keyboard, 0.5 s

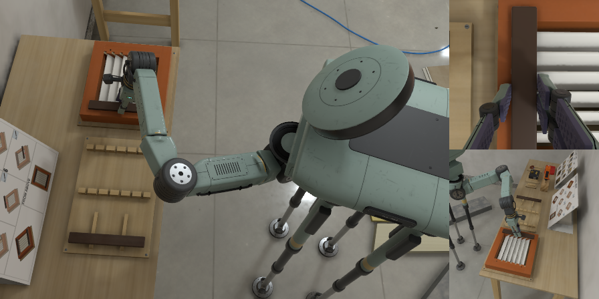R -233 1381 842, -32 95 2, 5 -1 100, 31. Base. Camera 1451, 6 89 45, 100 -7 0

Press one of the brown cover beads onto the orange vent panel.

> r1 z15
